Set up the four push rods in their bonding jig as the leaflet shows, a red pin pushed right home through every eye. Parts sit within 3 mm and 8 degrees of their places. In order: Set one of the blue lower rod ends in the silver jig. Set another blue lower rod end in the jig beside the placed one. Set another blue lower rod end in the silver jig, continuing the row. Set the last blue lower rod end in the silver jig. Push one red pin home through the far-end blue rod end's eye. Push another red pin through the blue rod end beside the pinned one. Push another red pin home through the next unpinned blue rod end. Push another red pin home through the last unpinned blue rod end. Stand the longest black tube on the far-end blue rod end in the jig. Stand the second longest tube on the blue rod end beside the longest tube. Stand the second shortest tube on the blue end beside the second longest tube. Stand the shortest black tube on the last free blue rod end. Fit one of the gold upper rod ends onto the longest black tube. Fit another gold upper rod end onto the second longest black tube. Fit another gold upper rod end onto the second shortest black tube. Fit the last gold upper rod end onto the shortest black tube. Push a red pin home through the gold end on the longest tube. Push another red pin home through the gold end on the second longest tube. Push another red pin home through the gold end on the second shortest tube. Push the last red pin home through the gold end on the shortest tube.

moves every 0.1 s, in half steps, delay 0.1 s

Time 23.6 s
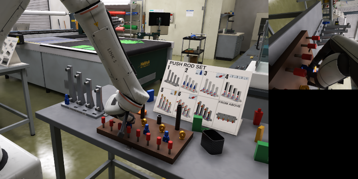C520 R498606449538570561416500554001t522548676i523579679m509561593r486558583l470558575e455470370

R499460499
R499458499m500502498r499502499l500500499
R499454499
R499454499
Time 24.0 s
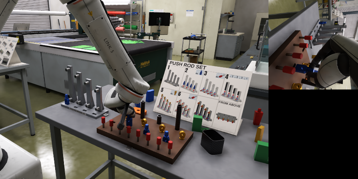C520 R498598448538570561416500554003t521548676i523579678m509564590r486559580l469559573e450466367

R499470499
R499490499
R500500500500500500500
hold
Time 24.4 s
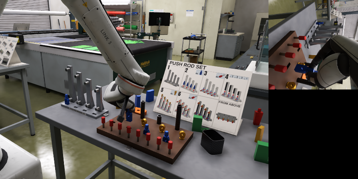C520 R498593448538570561416500554003t521548676i523579678m509565589r486560580l469559572e446464365

R497496500
R480482509501500499500
R459468522503500497500
R434466536506500497500
